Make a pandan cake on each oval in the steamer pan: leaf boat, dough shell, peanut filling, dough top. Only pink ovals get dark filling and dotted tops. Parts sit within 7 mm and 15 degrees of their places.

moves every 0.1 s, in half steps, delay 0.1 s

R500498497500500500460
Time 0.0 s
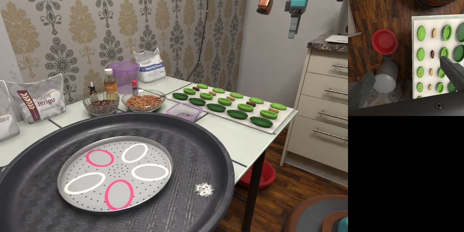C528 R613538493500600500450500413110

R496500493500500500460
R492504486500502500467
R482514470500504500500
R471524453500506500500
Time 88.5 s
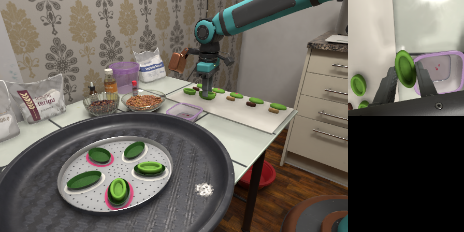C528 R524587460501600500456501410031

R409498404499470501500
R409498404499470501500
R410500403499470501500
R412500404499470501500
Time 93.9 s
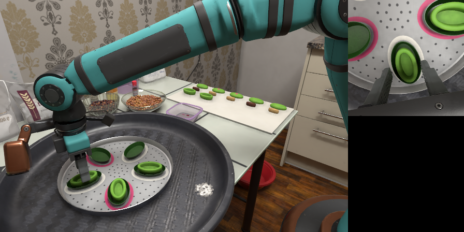C528 R439597370500600500551500414049

R557440581500522500500
R573460603500528500500
R578476611500530500500
R578488611500530500500
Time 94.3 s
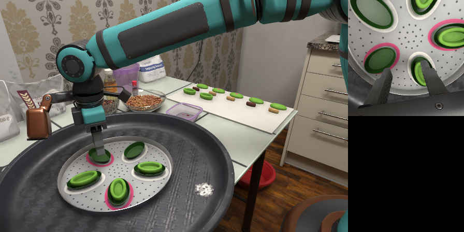C528 R450589386500600500538500407049

R579494613500530500500
R581498611501530499500
R582496613501530499500
R579498613501530499500
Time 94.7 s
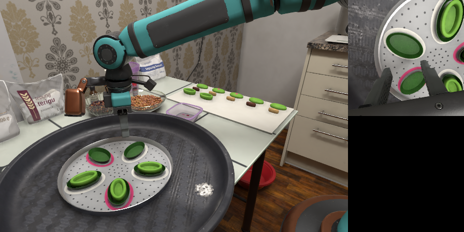C528 R464589406500600500520500402049

R579496613501530501500
R579498613501530501500
R579496613501530501500
R581498614501530499500
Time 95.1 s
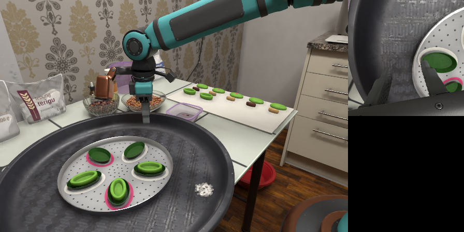C528 R478589426499600500501500400049

R579498613501530499500
R581498611501530499500
R579498613501530499500
R579498613501530499500
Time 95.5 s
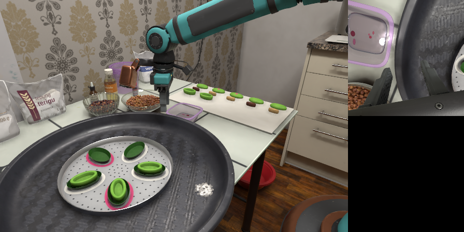C528 R492589445500600500483500402049

R579498613501530499500
R581496611500528500500
R579496613500528500500
R578496611503530500500
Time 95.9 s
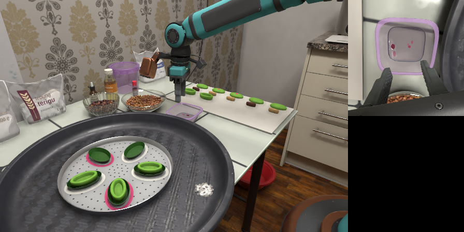C528 R506589465500600499465499406049

R578498611503530500500
R578498611501530499500
R579498613501530499500
R578504611501530499500
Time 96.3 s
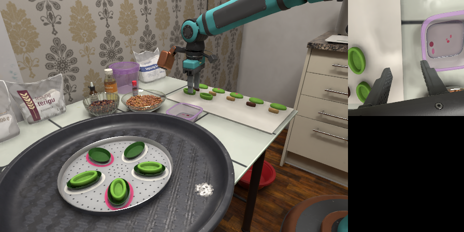C528 R520589485500600499448499415049

R575512605501528499500
R561528588501524499500
R546542567501518499500
R526544538
